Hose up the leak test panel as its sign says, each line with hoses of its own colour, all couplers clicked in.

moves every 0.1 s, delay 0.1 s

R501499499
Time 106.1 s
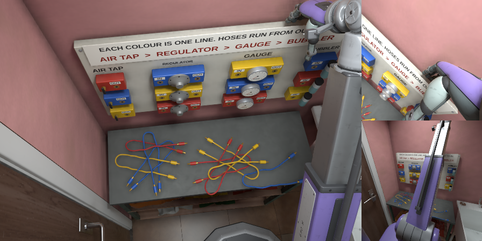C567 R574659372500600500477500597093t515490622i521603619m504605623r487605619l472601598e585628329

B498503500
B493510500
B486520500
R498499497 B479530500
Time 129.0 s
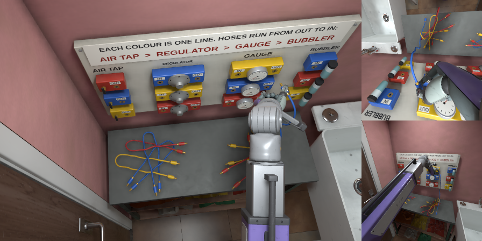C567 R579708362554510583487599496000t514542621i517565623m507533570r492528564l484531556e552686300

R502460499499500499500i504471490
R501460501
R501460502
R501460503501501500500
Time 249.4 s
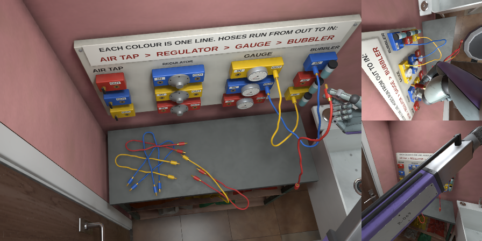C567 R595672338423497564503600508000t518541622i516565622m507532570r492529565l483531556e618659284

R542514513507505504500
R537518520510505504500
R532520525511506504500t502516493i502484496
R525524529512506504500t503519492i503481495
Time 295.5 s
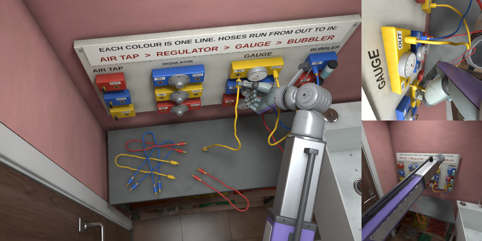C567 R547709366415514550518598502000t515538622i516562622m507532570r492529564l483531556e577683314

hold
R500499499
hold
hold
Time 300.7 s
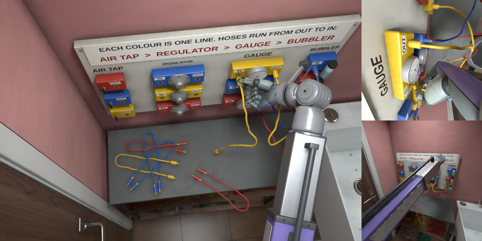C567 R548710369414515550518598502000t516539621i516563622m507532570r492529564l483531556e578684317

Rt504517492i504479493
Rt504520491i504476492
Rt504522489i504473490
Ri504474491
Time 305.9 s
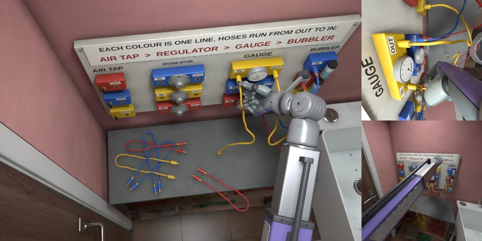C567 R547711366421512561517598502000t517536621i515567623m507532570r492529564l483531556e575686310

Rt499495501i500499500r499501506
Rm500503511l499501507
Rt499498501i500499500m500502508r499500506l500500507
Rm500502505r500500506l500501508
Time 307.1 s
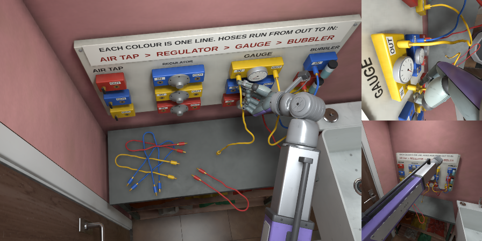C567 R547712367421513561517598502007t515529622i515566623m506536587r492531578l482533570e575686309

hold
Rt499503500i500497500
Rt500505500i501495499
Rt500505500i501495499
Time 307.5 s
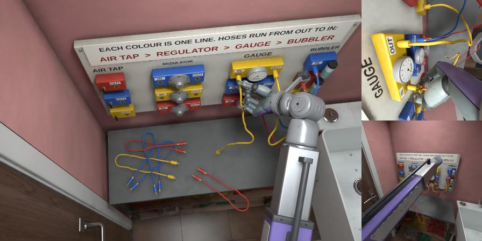C567 R547712367421513561518598502005t515531622i515565623m506536587r492531578l482533570e575686309

Rt500505500i500498500
Rt500504500i500503501
Rt500504500i500502501
Rt500504500i500499500
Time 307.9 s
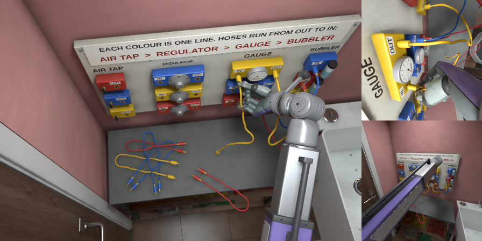C567 R547712367421513561518598502000t515537622i516563622m506536587r492531578l482533570e575686309

Rt499505500i500496499
Ri500495499
Rt500500499
Rt500503499i499505501
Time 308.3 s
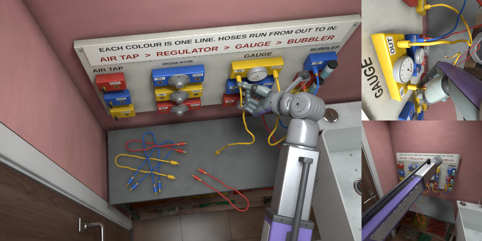C567 R547712367421513561517598502000t515539623i516560622m506537587r492531578l482533570e575686309

Rt501514495i501495499m500499497r500500497l501499499
Rt501517494i501491498m500498496r500499496l501499496
Rm500498496r500499496l502499496
Rt501516494i501490497m500498496r500499496l502500496
Ri502490497m500498496r500499496l502500496
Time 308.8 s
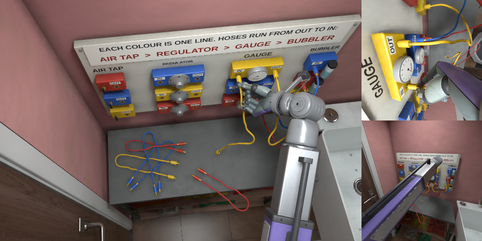C567 R547711367421513561517598502000t516541622i516560622m506537585r492530575l482531567e574686309

Rt501517494i502489497m500498496r500499496l501499496
Rt501519492i502486496m500498496r500499496l501499496
R500499500t502521491i502483495m500498496r500499496l500499496
R500497500t502524489i503481494m500499496r500499496
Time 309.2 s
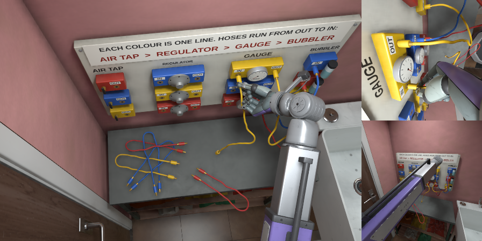C567 R547711367421512561517598502000t516542622i516560622m506536583r492529571l484531561e574686309

R499496501t503527487i504478492m501499496r500499496l500500498
R499496504t504529485i505475490m501499496r500500496l500501498
R498496506m501499496
R498496509t504528485m500499496r500500497
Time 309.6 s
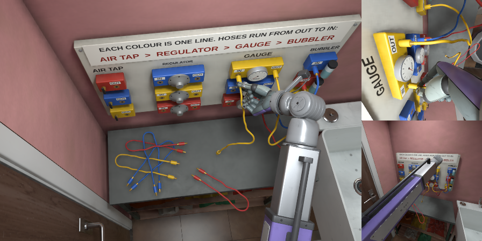C567 R547710367421513560518598502000t515544622i516561622m506536580r492528566l483530558e574685310

R497497511m500499496r500501497
R496497512
R496497512
R497496510
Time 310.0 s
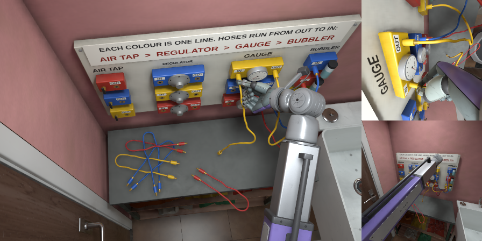C567 R547709369421513560518598502000t514545622i516562622m506537579r492529564l483531556e574684312

hold
R498499510
R498500510
R498500510
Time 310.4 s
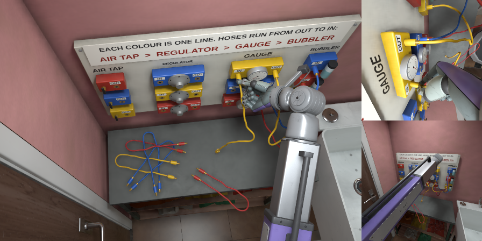C567 R547709369421514560518598501000t514547621i515564622m506537578r492529564l483531556e574684313

hold
hold
hold
hold
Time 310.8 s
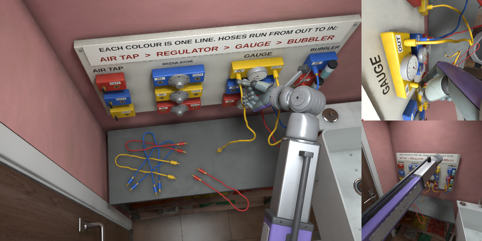C567 R547709369421514560518598501000t514547621i515564622m506537578r492529564l483531556e574684313

hold
R499500505
R499500500
R500500496
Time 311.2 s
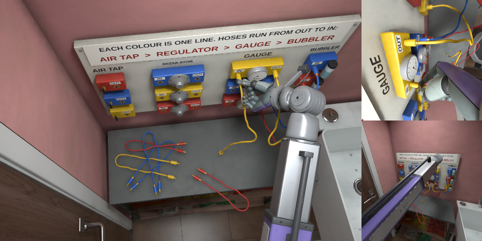C567 R547709369421514560518598501000t514547621i515564622m506537578r492529564l483531556e574684313

R501500493
R501499494
hold
Rm500499497
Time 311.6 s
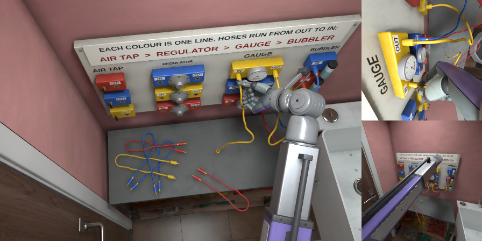C567 R547709368422513561518598502000t516547621i516563622m506537578r492529564l483531556e574684310

hold
hold
R501499497
R500499498t502517491i504478494m501499500r499500502l500500502
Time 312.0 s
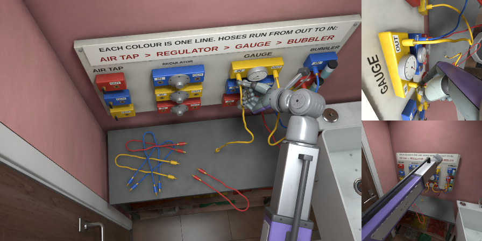C567 R547709368421513561518598502000t516547621i516563622m506537577r492529564l483531556e574684310

R500500498t500498498i501493499m500499504r499501507l500500508
R500501498t499483500i499504500m500500509r499502512l500500510
R501502499t498481500i498507500m500500506l500500507
R501502498t498483501i498508501m500501505r500502507
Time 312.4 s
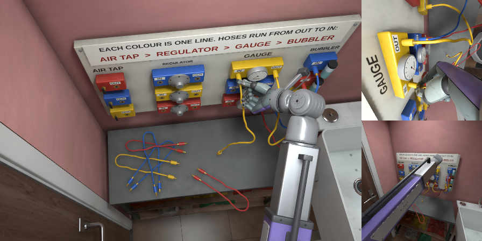C567 R547710368421513561518598502000t516541621i516562622m506536581r492530571l483531563e574685311

R503501496t500493500i500504500m500500503r500501503l500501502
R505499492i500501500l500502505
R509498486
R511496481
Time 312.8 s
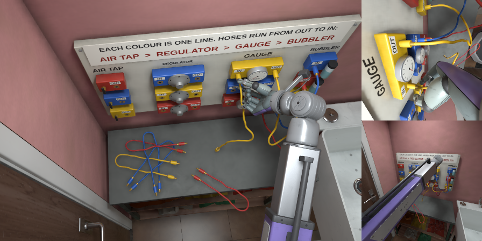C567 R548710366421513561517598502011t515526622i515569623m506536586r492531578l482532568e575685309

R512489477i500499500
R511483477l500500501
R507486484
hold
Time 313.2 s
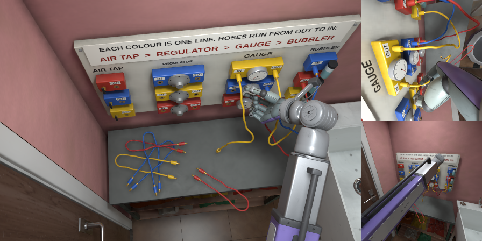C567 R552707358422513561518598502011t515526621i515568623m506536587r491532578l482533570e578682302

hold
hold
hold
hold
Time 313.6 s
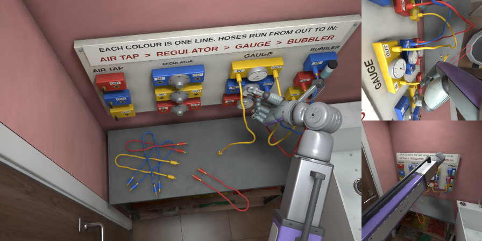C567 R552705357421513561518598502011t515526621i515568623m506536587r491532578l482532570e579681300

hold
hold
hold
hold
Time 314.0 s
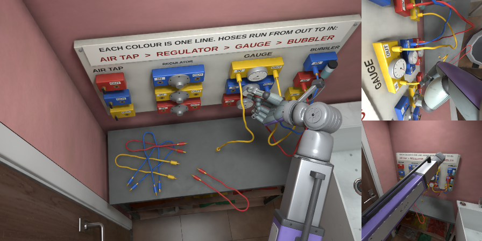C567 R552705357421513561518598502011t515526621i515568623m506536587r491532578l482532570e579681300

hold
hold
hold
hold
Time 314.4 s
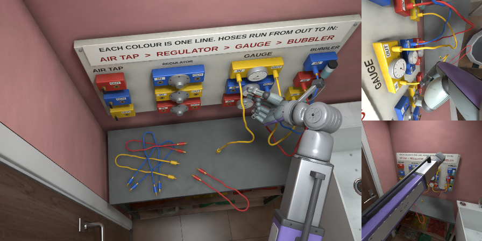C567 R552705357421513561518598502011t515526621i515568623m506536587r491532578l482532570e579681300

hold
R501500498t500499501
R502503491500498498500i500499500
R502507484499496494500t501506499i501493499m500500499r500499498l500500499
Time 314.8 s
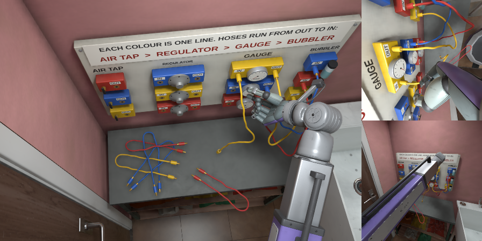C567 R553705357421513561518598502011t515526622i515568623m506536587r491532578l482532570e579681300

R498512481499494490500t500502500i500499500m500500501r500500499l500500501
R493516482500491488500l500500501
R489520483500489486500m500500501
R488522485499488484500
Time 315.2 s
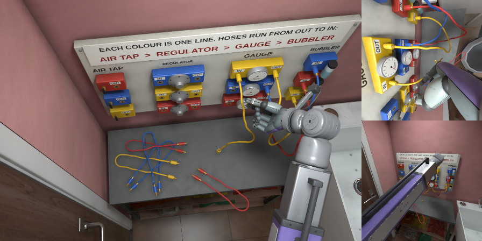C567 R552710350419522554529596504008t515528622i515566623m506536587r491532578l482532570e576683296

R487523487499488484500i500501500
R487522488499488484500
R488522489499488484500
R489522490499488484500
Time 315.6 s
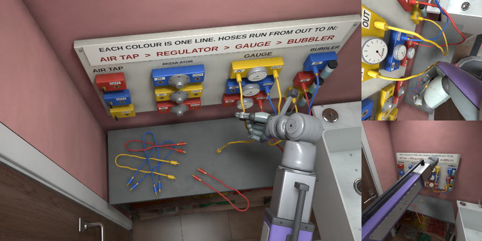C567 R546720344418541540548587509009t515527622i515567623m506536587r491532578l482532570e569686295

R489521492498487485500
R490520492498487485500
R491520493499487485500
R491520493499487485500
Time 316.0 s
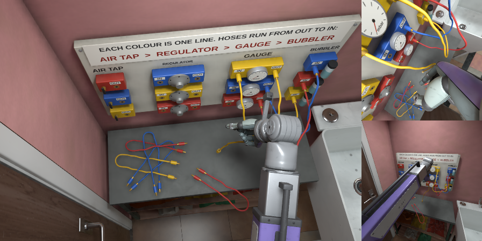C567 R542730340423559524563575517009t515527622i515568623m506536587r491532578l482532570e560689296

R492520495499487485500
R493520495499487485500
R493520496499487485500
R494520496499487485500
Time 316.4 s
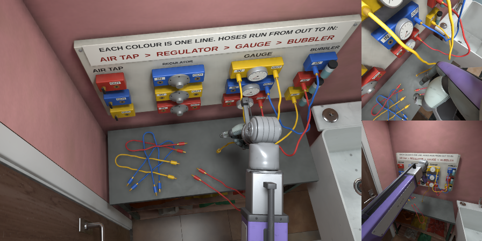C567 R539739337434575510574561529009t515527622i515568623m506536587r491532578l482532570e551693297

R494520497499486485500
R494520497499486486500
R494520498498486486500
R495519499499487486500
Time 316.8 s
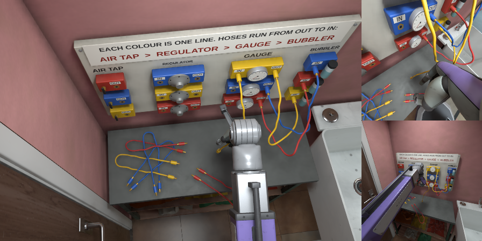C567 R537748336450587497578546543009t515527622i515568623m506536587r491532578l482532570e543699298

R495520500499487485500
R495520500499486485500
R495520500499486486500
R496521500499486486500
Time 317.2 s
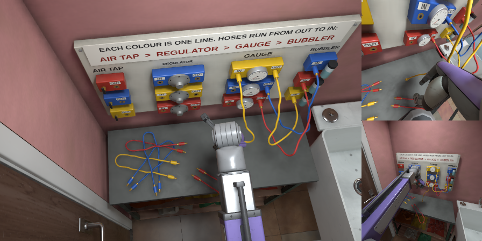C567 R535757335471595487576531557009t515527622i515568623m506536587r491532578l482532570e534706299

R496521501499487486500
R496521502499486486500
R495521502499486486500
R495521503499486486500
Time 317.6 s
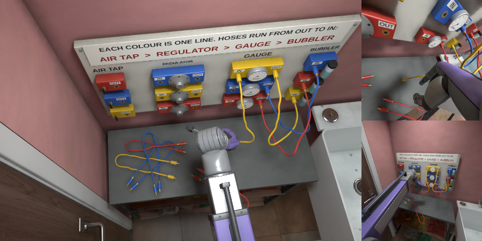C567 R534766336493598481568518571009t515527622i515568623m506536587r491532578l482532570e526714299

R496521503499486486500
R496522503499486486500
R496522504499486487500
R496523504499486487500
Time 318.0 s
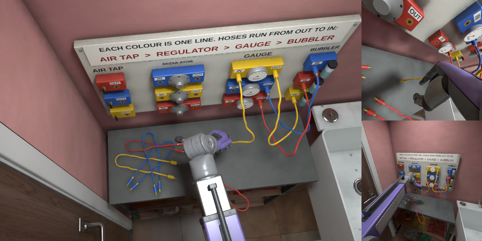C567 R533775337516597480556508583009t515527622i515568623m506536587r491532578l482532570e519724298

R497523504499486486500
R496523504499485486500
R496523505499485487500
R497524506499486487500
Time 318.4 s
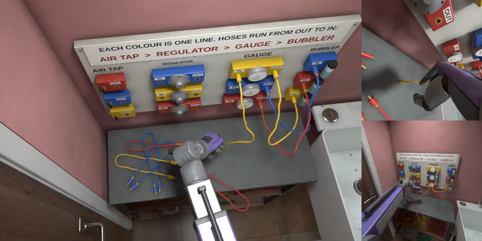C567 R532784339539591484538500592009t515527622i515568623m506536587r491532578l482532570e513735297

R497525506499486486500
R497525506499486486500
R498523505499487488500
R499522505499488490500
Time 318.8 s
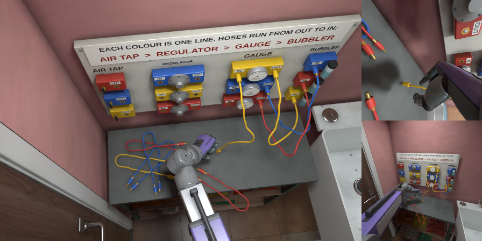C567 R531794342558581491519497598009t515527622i515568623m506536587r491532578l482532570e508748296

R502520504499490492500
R504516503499493494500
R504510501500496496500
hold
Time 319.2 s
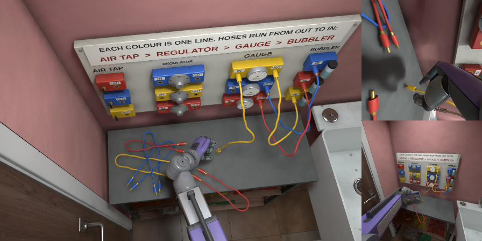C567 R532802345569573499504497600009t515527622i515568623m506536587r491532578l482532570e508758294

hold
hold
R504501504501505501500
R507504508501510501500
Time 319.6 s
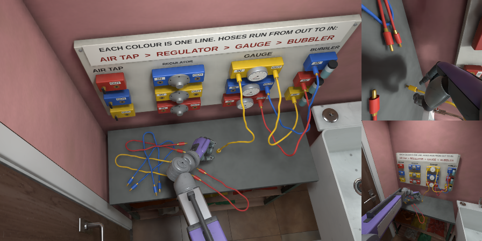C567 R532803345570572500503497600009t515527622i515568623m506536587r491532578l482532570e508759294

R508507509502514500500
R508507507503516500500
R509508505503515500500
R511509504502512500500
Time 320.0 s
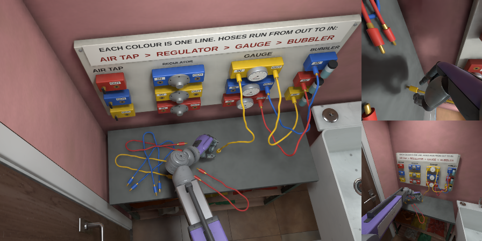C567 R535806347568572490520494598009t515527622i515568623m506536587r491532578l482532570e506762302

R512511501501507500500
R512511499
R508507498
hold
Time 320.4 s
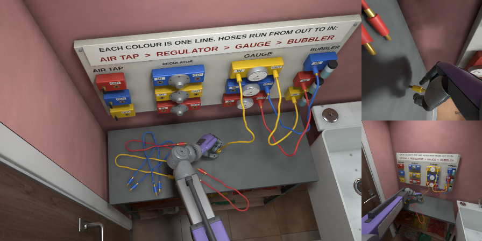C567 R539810348567573484532492595009t515527622i515568623m506536587r491532578l482532570e507766306

R501499500
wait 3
R502499501
R504499502
hold
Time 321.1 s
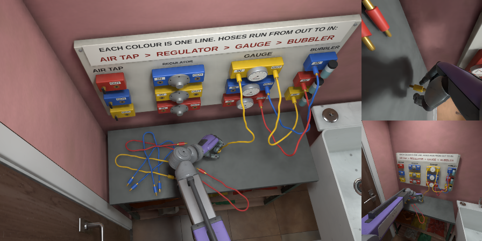C567 R540811348567573484531492595009t515527622i515568623m506536587r491532578l482532570e508767306

hold
R501500500
hold
hold
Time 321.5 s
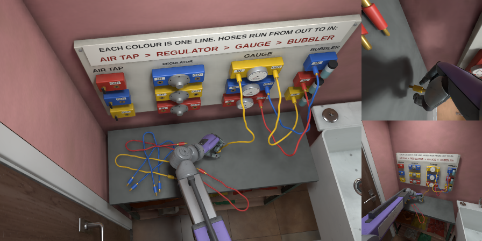C567 R541811349567573484531492595009t515527622i515568623m506536587r491532578l482532570e509767307

hold
Rt500502500i500497500
Rt500506500i501494499
hold
Rt500505500
Rt500505500i500502501
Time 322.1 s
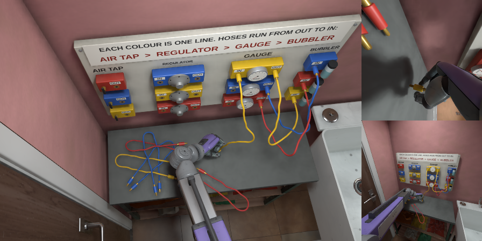C567 R541811349567573484531492595001t515532622i516562622m506536587r491532578l482532570e509767307

Ri499503501
Rt500504500i500501500
Rt500505500i500497500
Rt500505500i500498500
